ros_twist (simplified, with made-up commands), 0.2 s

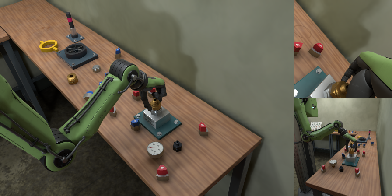R 532 -192 947, 1 -15 -99, 100 10 0, 26, tips 15 18 124, 15 75 126, 6 44 74, -10 40 66. Camera 55 -713 1598, 49 57 -66, 70 -71 -9

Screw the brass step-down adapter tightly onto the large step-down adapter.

twist: {linear: {x: 0.000, y: -0.002, z: 0.000}, angular: {x: 0.11, y: 0.01, z: -0.16}}
gripper: {position: 0.020}
thumb: {thumb_x: 0.000, thumb_y: 0.012, thumb_z: 0.000}
index: {index_x: 0.000, index_y: -0.016, index_z: 0.000}
middle: {middle_x: 0.000, middle_y: 0.000, middle_z: 0.000}
ring: {ring_x: 0.000, ring_y: 0.000, ring_z: 0.000}
